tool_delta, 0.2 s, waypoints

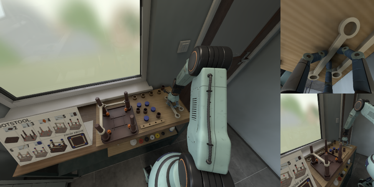R 272 712 496, 0 100 -1, 96 0 29, 34, tips 0 -8 146, 26 22 147, -26 21 147. Base. Camera 743, 0 75 66, 100 0 0

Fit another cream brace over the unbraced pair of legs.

R500491471500500500496t500516490i500493500m500494499 B500500500
